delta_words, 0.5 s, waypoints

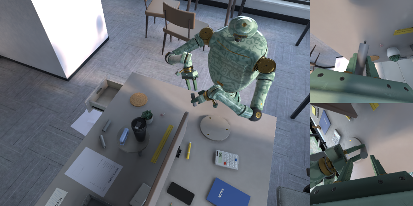R 249 1082 986, 26 82 -51, -58 55 60, 50. L 266 1160 942, -53 78 33, -71 -20 -67, 24. Base. Camera 2053, 0 78 62, 100 1 0

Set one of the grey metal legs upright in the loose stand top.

R right 1 away 1 tipaway 0 L right 1 away 1 tipaway 0 close 24 B498502648
